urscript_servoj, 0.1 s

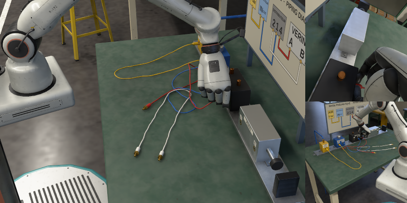R joints 24 43 80 -50 64 98, 662 -362 892, 24 11 -97, -44 -88 -20, 0, tips 22 53 154, 26 78 157, 9 64 89, -14 61 80, -31 59 72. Torso joints 538. Base. Camera -57 -1378 1778, 32 75 -58, 91 -42 -4
servoj([0.4238, 0.7589, 1.3886, -0.8649, 1.1094, 1.7022])
rq_move(255)
set_thumb([0.022, 0.053, 0.154])
set_index([0.026, 0.078, 0.157])
set_middle([0.009, 0.064, 0.089])
set_ring([-0.014, 0.061, 0.080])
set_little([-0.031, 0.059, 0.072])
set_torso([0.538])
set_base([0.000, 0.000, 0.0000])

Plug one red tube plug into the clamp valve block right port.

servoj([0.4219, 0.7729, 1.3618, -0.8657, 1.1171, 1.6908])
set_thumb([0.027, 0.068, 0.147])
set_index([0.029, 0.063, 0.149])
set_middle([0.009, 0.063, 0.089])
set_ring([-0.015, 0.061, 0.080])
set_little([-0.030, 0.059, 0.073])
set_base([0.000, 0.000, 0.0003])
